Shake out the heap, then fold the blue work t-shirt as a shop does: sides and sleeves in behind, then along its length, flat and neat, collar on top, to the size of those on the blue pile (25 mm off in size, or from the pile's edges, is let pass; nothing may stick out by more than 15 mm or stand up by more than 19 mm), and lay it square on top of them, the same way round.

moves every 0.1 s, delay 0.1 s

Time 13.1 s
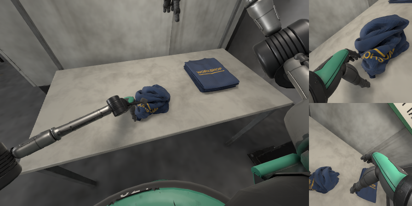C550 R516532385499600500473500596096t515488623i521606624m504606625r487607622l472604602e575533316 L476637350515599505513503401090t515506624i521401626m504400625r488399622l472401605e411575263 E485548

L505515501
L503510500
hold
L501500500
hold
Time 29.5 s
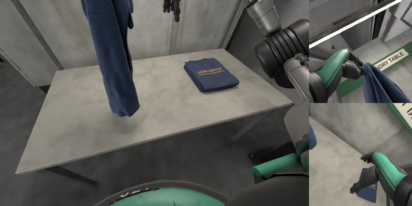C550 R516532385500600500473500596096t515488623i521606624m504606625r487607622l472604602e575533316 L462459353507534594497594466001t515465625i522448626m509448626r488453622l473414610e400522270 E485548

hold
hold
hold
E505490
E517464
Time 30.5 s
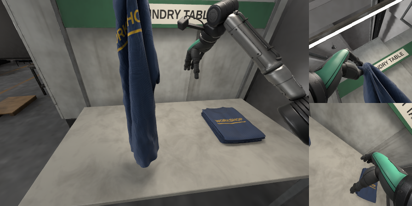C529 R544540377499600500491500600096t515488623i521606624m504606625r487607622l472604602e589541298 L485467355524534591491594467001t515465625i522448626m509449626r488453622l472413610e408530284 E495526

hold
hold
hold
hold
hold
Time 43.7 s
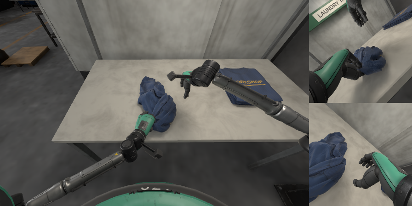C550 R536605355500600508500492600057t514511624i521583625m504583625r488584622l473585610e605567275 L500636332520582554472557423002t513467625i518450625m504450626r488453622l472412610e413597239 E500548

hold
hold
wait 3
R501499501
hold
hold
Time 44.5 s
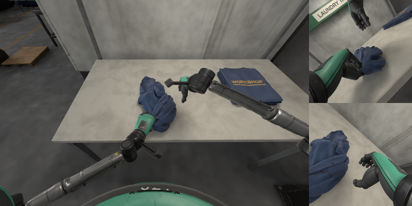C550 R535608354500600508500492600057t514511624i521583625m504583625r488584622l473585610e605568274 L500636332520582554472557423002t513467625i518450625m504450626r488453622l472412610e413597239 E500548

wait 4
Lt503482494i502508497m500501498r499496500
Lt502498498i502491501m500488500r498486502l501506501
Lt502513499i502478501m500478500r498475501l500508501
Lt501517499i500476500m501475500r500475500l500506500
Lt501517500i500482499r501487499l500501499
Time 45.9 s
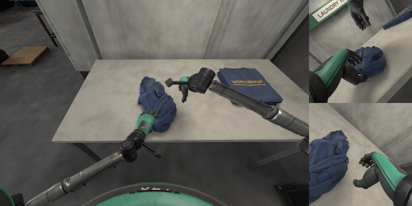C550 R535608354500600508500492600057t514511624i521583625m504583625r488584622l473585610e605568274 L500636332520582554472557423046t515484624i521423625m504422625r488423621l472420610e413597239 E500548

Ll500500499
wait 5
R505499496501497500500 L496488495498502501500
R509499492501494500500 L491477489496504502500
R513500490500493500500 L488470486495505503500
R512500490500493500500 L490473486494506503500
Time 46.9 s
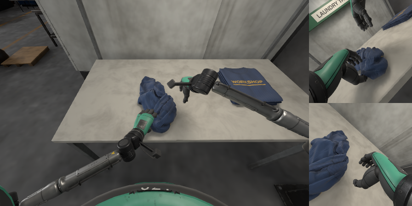C550 R537608353500600509496491599057t514511624i521583625m504583625r488584622l473585610e607567272 L498631330520583551470555422046t515484624i521423625m504422625r488423621l472420609e409594240 E500548

R509501492500493500500 L494479495494510504500
R506501493500492500500 L497486505494514504500
R505502495499491500500 L499490512495516505500
R505502496499491500500 L500492513495516505500
R505501495499491500500 L501492511495516505500
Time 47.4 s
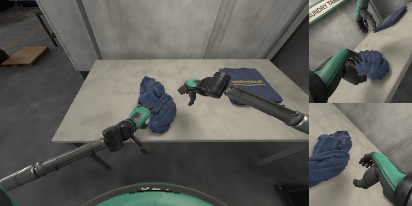C550 R541608349499600509482491598057t514511624i521583625m504583625r488584622l473585610e613564267 L495622328522589539452545425046t515484624i521422625m504422625r488423621l472420609e398583250 E500548

R504501494499491500500 L501491511495516505500
R504501494499491500500 L500491511494516505500
R505502495499491500500 L500490511494516505500
R505502495499491500500 L500491511494516505500
R505502495499491500500 L501491511495515505500
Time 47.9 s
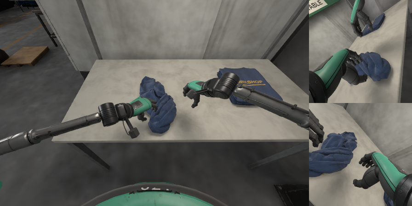C550 R543609346498600507467493594057t514511624i521583625m504583625r488584622l473585610e617560263 L496619333522594525429533438046t515484624i521422625m504422625r488423621l472420609e394569266 E500548

R505502495499491500500 L501491512495515505500e505467529
R505501495499491500500 L501491512495516505500
R505501495499491500500 L501491512494516505500
R504501495499492500500 L503492511495516505500
R502502496499492500500 L507497514497517505500
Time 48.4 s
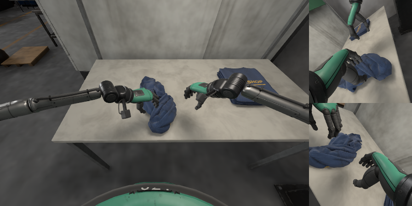C550 R546610344497600505453494588057t514511624i521583625m504583625r488584622l473585610e620557261 L496615339518598511412521458046t515484624i521422625m504422625r488423621l472420609e396554279 E500548

R501501497499492499500 L512502517498518505500
R500501498499492499500 L515506518499519505500
R500501498499493499500 L516507519500519505500
R500501497499493499500 L516507519500519505500
R500500497499493499500 L516506518500519505500
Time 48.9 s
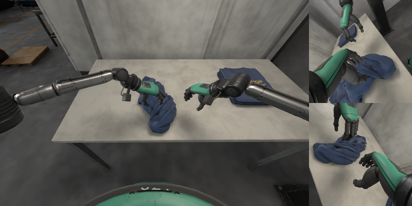C550 R547611342498600503441496581057t514511624i521583625m504583625r488584622l473585610e620556260 L501616346511599503402511487046t515484624i521422625m504422625r488423621l472420609e410555290 E500548

R500501497499492499500 L515506518501519505500
R500501498499492500500 L515507519501519505500
R500501498499492500500 L515507520501519505500
R500501498498493499500 L514506518500518505500
L509504512500511503500
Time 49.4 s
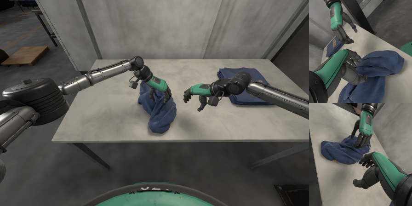C550 R547611341499600502431498572057t514511624i521583625m504583625r488584622l473585610e621555261 L509619356503600500402503520046t515484624i521422625m504422625r488423621l472420609e434557299 E500548

hold
R499499499 L498500501501500501500
hold
hold
hold
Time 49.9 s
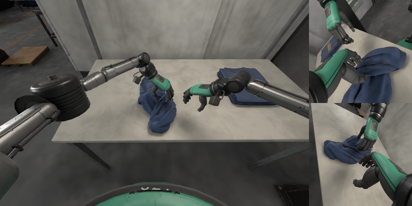C550 R546612340500600500428500570057t514511624i521583625m504583625r488584622l473585610e620556261 L511620358500600500405500530046t515484624i521422625m504422625r488423621l472420609e446555300 E500548

hold
R501501499
hold
hold
hold
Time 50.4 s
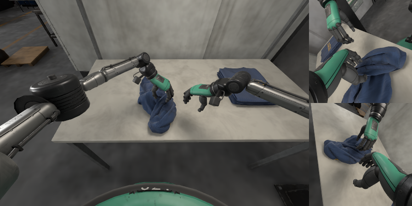C550 R547612340500600500429500570057t514511624i521583625m504583625r488584622l473585610e620556261 L511620358500600500404500530046t515484624i521422625m504422625r488423621l472420609e445555300 E500548

hold
L499508500500501499500
L499516499500502499500
L499521498500502500500
L499520498500502500500
L498520499500502500500
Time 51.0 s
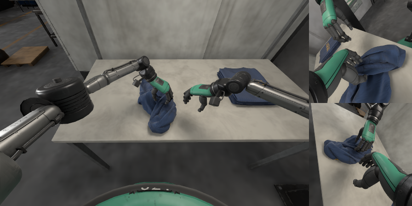C550 R547612340500600500429500570057t514511624i521583625m504583625r488584622l473585610e620556261 L510625358500600500405501531046t515484624i521422625m504422625r488423621l472420609e448558299 E500548

R500500500 L499518498500502500500
L499512499
hold
hold
hold
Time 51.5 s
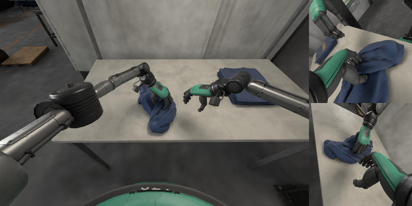C550 R547612340500600500429500570057t514511624i521583625m504583625r488584622l473585610e620556261 L510632358500600500406501534046t515484624i521422625m504422625r488423621l472420609e454560298 E500548

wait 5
Lt500498500i500501500m500502500r500501500l500503500
Lt500495500i500504500m500505500r500505500l500506500
Lm500505500l500506500
Lt500496500i500504500m500505500r500505500l500506500
Lt500496500i500504500m500505500r500505500l500506500
Li500504500m500505500r500505500l500505500
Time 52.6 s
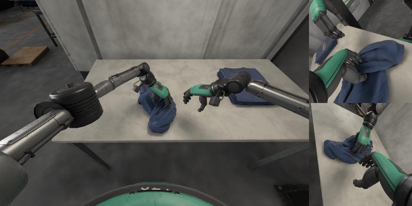C550 R547612340500600500429500570057t514511624i521583625m504583625r488584622l473585610e620556261 L510632358500600500406500533037t515479624i521426625m504428625r488428621l472427609e454560298 E500548

Lt500496500i500504500m500505500r500505500l500505500
Lt500496500i500504500m500505500r500505500l500505500
Lt500496500i500504500m500505500r500505500l500505500
Lt500496500i500504500m500505500r500505500l501505500
Lt500496500i500504500m500505500r500505500l501505500
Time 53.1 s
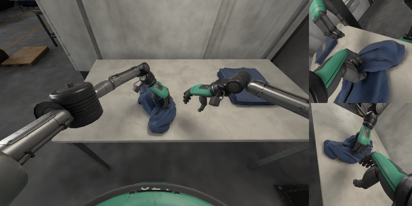C550 R547612340500600500429500570057t514511624i521583625m504583625r488584622l473585610e620556261 L510632358500600500406500533025t515474624i521432625m504436626r488435622l472435609e454560298 E500548

Lt500495500i500504500m500505500r500505500l500505500
Lt500495500i500504500m500505500r500505500l500504500
Lt499495500i500504500m500506500r500505500l500505500
Lt499495500i500505500m500506500r500505500l500505500
Lt500495500i500505500m500506500r500505500l500505500
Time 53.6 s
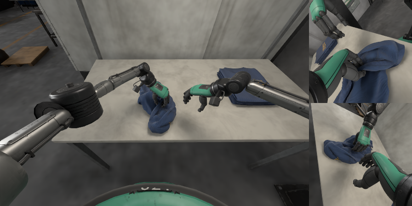C550 R547612340500600500429500570057t514511624i521583625m504583625r488584622l473585610e620556261 L510632358500600500406500533011t515467624i521438625m504444626r488443622l472443609e454560298 E500548

Lt500495500i500505500m500506499r500505500l500505500
Lt500494500i500505500m500506499r500505500l500505500
Lt500493500i500505500r500505500
Lt500492499i500506500m500505499
Lt500494499i500507499
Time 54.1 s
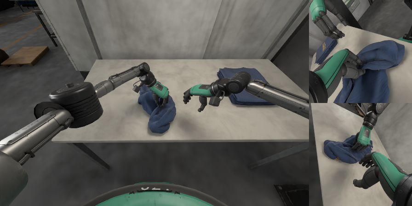C550 R547612340500600500429500570057t514511624i521583625m504583625r488584622l473585610e620556261 L510632358500600500406500534001t515463626i521445626m504449627r488451622l472450609e454560298 E500548

Lt500496498i500508498m500503498
Lt501482494i500509496m501506496
Lt503468486i499515493m501510494
Lt505456477i498521489m501514492
Lm501515492
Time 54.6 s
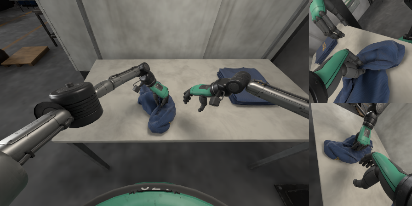C550 R547612340500600500429500570057t514511624i521583625m504583625r488584622l473585610e620556261 L510632358500600500406500534000t515462626i522448626m504449627r488452622l472451609e454560298 E500548

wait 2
Li498523489
hold
L500497500
L498490500e488494502
L495483499
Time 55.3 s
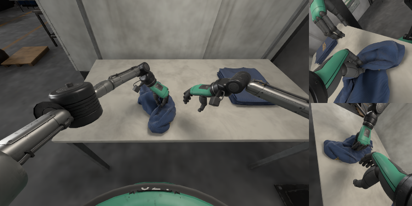C550 R547612340500600500429500570057t514511624i521583625m504583625r488584622l473585610e620556261 L510631358500600500406500533000t515460625i522447626m505449627r488452622l472451609e453560298 E500548

L493480499
L491481499500498500500
L486481499500494500500
L480482497500490500500
L477483496500488500500
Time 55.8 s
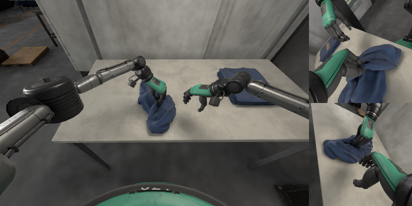C550 R547612340500600500429500570057t514511624i521583625m504583625r488584622l473585610e620556261 L505622357500600500404500529000t515460625i522447626m505449627r488452622l472451609e441557299 E500548

L476483496500487500500
L477483496500487500500e462490492
L481485497500489500500
L489491498
hold
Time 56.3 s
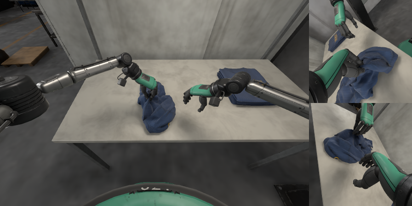C550 R547612340500600500429500570057t514511624i521583625m504583625r488584622l473585610e620556261 L494615356500600501400500508000t515460625i522446626m505449627r488452622l472451609e421553296 E500548

L500500500499500500500
hold
hold
hold
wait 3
R488503500504499504500t501502500i500498500m500498500r500498500 L494501502500499495500
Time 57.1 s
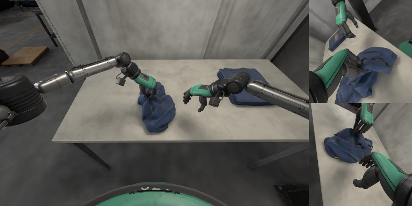C550 R547612340500600500429500570057t514511624i521583625m504583625r488584622l473585610e620556261 L494615356500600500400500508000t515460625i522446626m505449627r488452622l472451609e420553296 E500548

R477507501507497507500t501506500i500495500m500495500r500493500l500495500 L487502504500498490500
R469509500508496509500i500495500m500495500l500490500 L482503505500497488500
R469509501508497509500t500505500i500495500m500495500r500495500 L482503506499496487500
R469509501509497509500t500504500i500495500m500495500r500495500l500498499 L483504506499496487500
R471510501509497509500t500504500i500495500m500496500l500499499e493513503 L484504505499497487500
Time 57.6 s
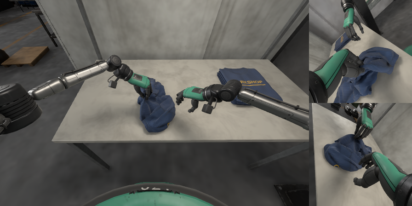C550 R536615341489599510427485566046t515516624i521578625m504578625r488577622l473576610e618560262 L489616357515599500401515504000t515460625i522446626m505449627r488452622l472451609e415557292 E500548

R471509501509497510500t500499500i500500501m500499500 L484504505500497488500
R472508501508497509500t500507499i500496499m500498499l500499500 L485503505500497489500
R481505500505498506500t500501500i500499500m500499500 L490502503500498493500
R492502500t500505500i500496500m500498500 L496501501
Rt500510498i500494499m500496499
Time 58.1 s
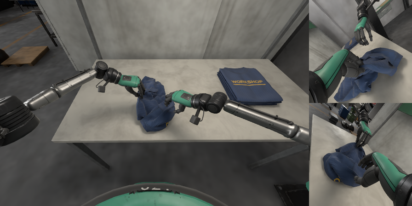C550 R522619342474594521427466559036t515522624i521572625m504573625r488574622l473575609e614567262 L482617360534594501406534499000t515460625i522446626m505449627r488452622l472451609e412563287 E500548

Rt500499500i500501500m499500500 L501499500500500500500
Rm500501500
Rm500502501
hold
hold
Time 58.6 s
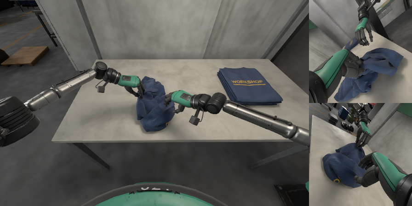C550 R521619342474594522427466559036t515522624i521573625m504572625r488574622l473575609e614567262 L482617360534594501406534499000t515459625i522446626m505449627r488452622l472451609e412563287 E500548

R490502504499504499500
R479503509499508499500
R472503512499511499500
R474503513499511498500
R482508510
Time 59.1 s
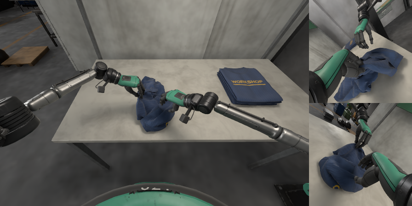C550 R515620345477595522432467566037t515521624i521573625m504573625r488574622l473575609e608574265 L482617360534594501406534499000t515459625i522446626m505449627r488452622l472451609e412563287 E500548

R490514506
R496517504
R496518503
R496518503
R495517503
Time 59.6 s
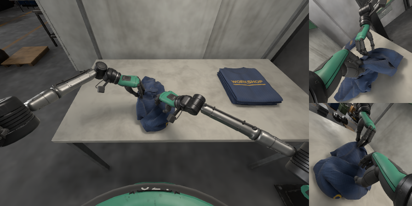C550 R510627348479595523436469570037t515521624i521573625m504573625r488574622l473575609e600580267 L482617360534594501406534499000t515459625i522446626m505449627r488452622l472451609e412563287 E500548

R497510502
hold
hold
hold
R500500500
hold
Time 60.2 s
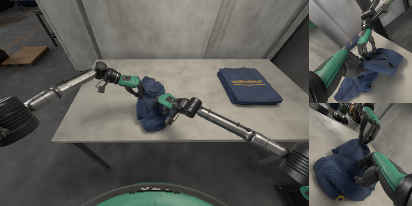C550 R508631349479595523436469570037t515521624i521573625m504573625r488574622l473575609e598582267 L482617360534594501406534499000t515459625i522446626m505449627r488452622l472451609e412563287 E500548

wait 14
Rt500504500i500495500m500495500r500495500l500495500
hold
Rt500504500i500495500m500495500r500495500l500495500
Rt500503500i500495500m500495500r500495500l500495500
Rt500503500i500495500m500495500r500495500l500495500
Ri500495500m500494500r500495500l500495500
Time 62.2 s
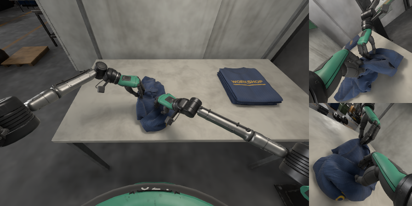C550 R508631349479595523436469570026t516525624i521567625m504567626r488567622l472569609e598582267 L482617360534594501406534499000t515459625i522446626m505449627r488452622l472451609e412563287 E500548

Rt499503500i500495500m500494500r500495500l500495500
Rt499503500i500495500m500494500r500495500l500495500
Rt500504501i500495500m500494500r500494500l500495500
Rt500504501i500494500m500494500r500494500l500495500
Rt500505500i500494500m500494500r500494500l500495500
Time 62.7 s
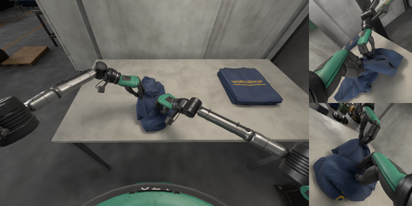C550 R508631349479595523436469570014t515530624i521559626m504557626r488559622l472561609e598582267 L482617360534594501406534499000t515459625i522446626m505449627r488452622l472451609e412563287 E500548

Rt500507500i500494500m500494500r500494500l500495500
Rt500507499i500494499m500494499r500494500l500495500
Rt500506500i500494499m500495500r500494500l500495500
Rt500506500i500495499l500495500
Rt500506500m500498500l501496500
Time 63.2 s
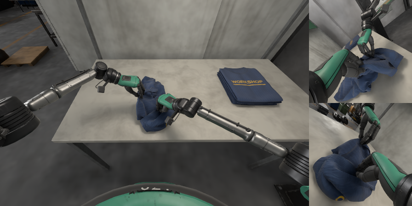C550 R508631349479595523436469570000t515537625i521551626m504548626r487550622l472553609e598582267 L482617360534594501406534499000t515459625i522446626m505449627r488452622l472451609e412563287 E500548

Rt500509499
Rt501511496i499494498m500497498
Rt503525489i498486494m501493496
Rt505537480i497479490m501490494
Rt505540478i498477489m502489494
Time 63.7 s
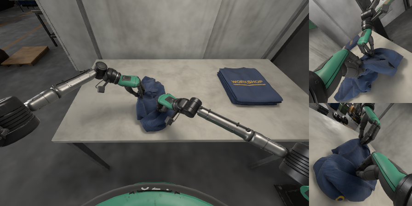C550 R508631349479595523436469570000t515541625i520551626m504547625r488547622l473549609e598582267 L482617360534594501406534499000t515460625i522446626m505449627r488452622l472451609e412563287 E500548

hold
hold
Rt506531481m502492495
hold
hold
hold
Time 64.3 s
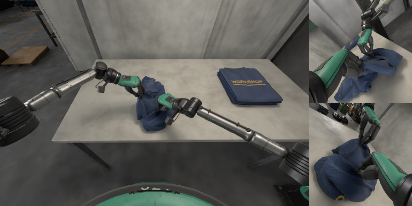C550 R508631349479595523436469570000t513548622i521547625m503546625r488547622l473549609e598582267 L482617360534594501406534499000t515460625i522446626m505449627r488452622l472451609e412563287 E500548

hold
R499499499
hold
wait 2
R504488500500502500500 L499494499500498500500
R509477499499504500500 L498488499500495500500e488492496
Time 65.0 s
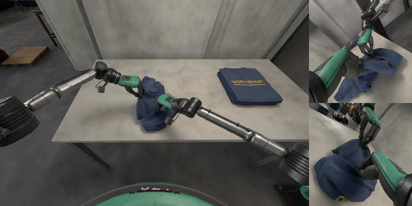C550 R508631349479595523436469570000t513548622i521547625m503546625r488547622l473549609e598582267 L482617360534594501406534499000t515460625i522446626m505449627r488452622l472451609e412563287 E500548

R512469499500506500500 L497484499500494500500
R512469499500506500500 L496483499499493500500
R515471500500507500500 L493484498499489500500
R518473503500509501500 L489484497500484500500
R519474504501511501500t502494502i500503501m501504501r500504500l500504500 L488484494500482500500
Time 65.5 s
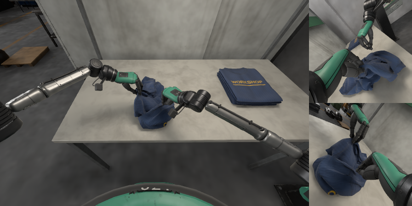C550 R515617349482595525444469577000t513548622i521547625m503546625r488547622l473549609e602580265 L480610360534594505407534485000t515460625i522446626m505449627r488452622l472451609e405560284 E500548

R519473504501512500500 L488484493500481500500
R520472504502512500500t502495502 L488483493500481500500
R520473505501511500500t502505498i500495498m500501500 L488483494500481500500
R520474505501511500500t502504498m499501500e508492499 L488484494500482500500
R518475504501510500500t501500499i500497499m499502500e507492501 L489485495500483500500
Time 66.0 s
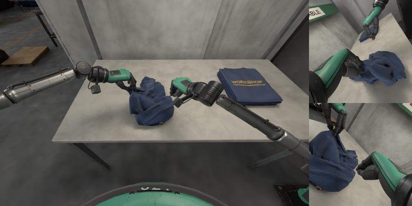C550 R525604352486594530460467586000t514547623i522552626m504548625r488551622l473553609e606578262 L474602357530594516417534456000t515459625i522446626m505449627r488453622l472451609e391553274 E500548

R512484502501507500500t501497500i499499500m499503501 L493490497500489499500
R505494501t501498500i499498500 Le496492498
L500499500
Ri500498499
hold
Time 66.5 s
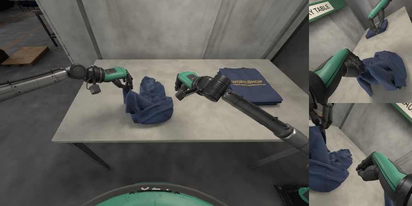C550 R529598352488594532467466588000t514546622i522552626m503549625r488551622l473553609e608575262 L471598356529594520423535446000t515459625i522446626m505449627r488453622l472451609e387547270 E500548

Rt501498500i500499500
hold
Rt500498500
hold
hold
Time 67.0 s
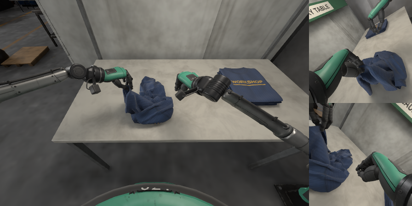C550 R529598353488594532467466588000t513544622i523551626m503551626r488551622l473553609e608575262 L471598356529594520423535446000t515459625i522446626m505449627r488453622l472451609e387547270 E500548

Rt501500500
hold
Rm500499500
hold
Rt501501500
Rm501499499
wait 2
R491505500497498499500
R482510500493495497500t501495501i501505501m500504500r500505500l499505501
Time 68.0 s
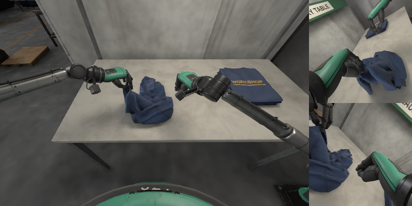C550 R529598352488594532467466588000t513544622i523551626m503551626r488551622l473553609e608575262 L471598356529594519423535446000t515459625i522446626m505449627r488453622l472451609e387547270 E500548

R477514500491494496500t501482502i500516502m499514501r499515501l498512501
R477514500491494495500t501472502i502527502m500525501r500526501l499522501
R477515500491494495500t500475501i501525500m500519500r500520500l500521499
R477514500491494496500t500486500i499517498m501513499r501511499
R477514500491494496500i498508497m501506499r500504499l501507499
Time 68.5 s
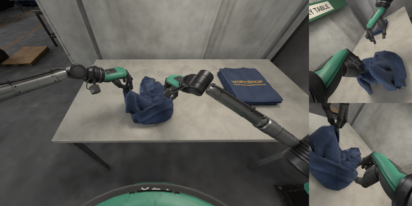C550 R518606352493598516456483588042t514517624i524575629m503574626r487576623l472576610e600577270 L471598356528594519423534446000t515459625i522446626m505449627r488453622l472451609e387547270 E500548

R477514500491494496500i498503498
R477514500491494496500
R478515500492494496500i500499499
R482515500495496497500t501501501
R487517499i500499500
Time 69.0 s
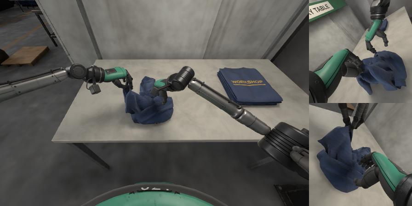C550 R507613351499600501446499584049t514514624i521579626m504578625r487578622l472581609e589578279 L471598356528594519423534446000t515459625i522446626m505449627r488453622l472451609e387547270 E500548

R490518499t501501500
R491519499
R494518499
R498518499
R500518500
